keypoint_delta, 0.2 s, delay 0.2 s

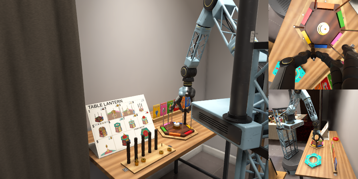R 362 439 1300, -4 100 2, -94 -4 33, 11, tips 0 -18 175, 30 101 174, 0 16 178, -30 95 177. Base. Camera 1377, 0 21 98, 100 2 0

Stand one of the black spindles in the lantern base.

R500502500504499499495499502t500499500i500501500m500501500r500500500 B500500500
